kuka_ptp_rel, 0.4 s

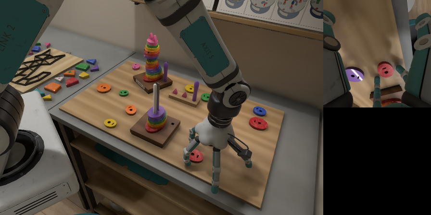R joints 18 31 112 3 40 -149, 515 -144 27, -4 4 -100, -62 78 5, 141, tips 0 -118 127, 109 -36 131, 39 46 148, -33 46 148, -109 -36 131. Torso joints 677. Base. Camera 157 -409 570, 44 62 -65, 83 -56 3

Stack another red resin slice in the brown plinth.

GRIP(151.3)
SET_middle({middle_x 3.6, middle_y 8.1, middle_z -0.2})
SET_ring({ring_x -7.0, ring_y 9.5, ring_z -1.6})
